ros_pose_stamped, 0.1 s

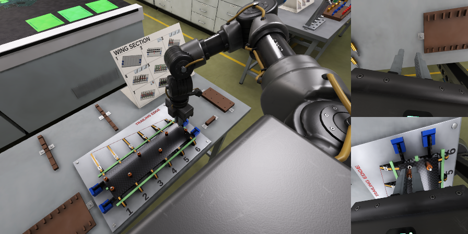R 430 -327 933, 0 0 -100, -100 -6 0, 11. L 371 448 973, 0 0 -100, -29 -96 0, 26. Base. Camera 108 -47 1515, 48 -39 -79, -63 -78 0
right_pose: {position: {x: 0.4303, y: -0.3269, z: 0.9325}, orientation: {x: 0.729, y: -0.684, z: 0.001, w: 0.002}}
right_gripper: {position: 0.0113}
left_pose: {position: {x: 0.3707, y: 0.4483, z: 0.9733}, orientation: {x: -0.989, y: 0.147, z: 0.000, w: 0.001}}
left_gripper: {position: 0.0258}
base: {forward: 0.0000, left: 0.0000, turn_left: 0.000}

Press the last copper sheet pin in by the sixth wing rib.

right_pose: {position: {x: 0.4297, y: -0.3262, z: 0.9284}, orientation: {x: 0.730, y: -0.684, z: 0.001, w: 0.003}}
right_gripper: {position: 0.0003}
left_pose: {position: {x: 0.3708, y: 0.4485, z: 0.9731}, orientation: {x: -0.989, y: 0.147, z: 0.000, w: 0.001}}
base: {forward: 0.0001, left: 0.0000, turn_left: 0.000}
